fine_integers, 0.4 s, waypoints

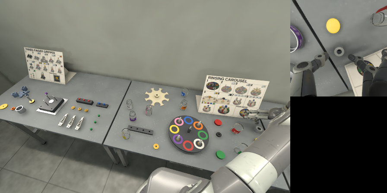R 629 -502 82, 1 3 -100, 43 90 3, 60, tips 0 -43 176, 30 124 157, 0 40 178, -30 125 157. Base. Camera 16 176 855, 64 17 -75, 25 -97 0
62864,-50189,8210,6988,30548,463,5961,0,-4257,17606,3034,12430,15679,0,4034,17791,-3034,12451,15716,0,0,0

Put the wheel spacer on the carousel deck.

63317,-49854,4450,6986,30542,458,4995,0,-3642,17610,3034,12437,15670,0,3440,17794,-3034,12424,15743,4,-1,-2
